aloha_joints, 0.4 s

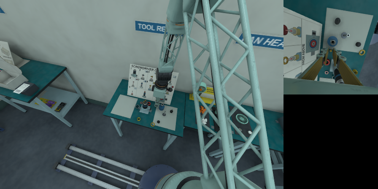R joints -24 50 124 5 6 109, 589 257 54, -1 0 -100, -100 -1 1, 20. Torso joints 225. Camera 52 232 864, 58 18 -79, 29 -96 0
[-0.427, 0.869, 2.171, 0.084, 0.112, 1.900, 0.11, 0.225]

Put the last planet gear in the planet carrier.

[-0.429, 0.886, 2.174, 0.051, 0.083, 1.936, 0.11, 0.225]
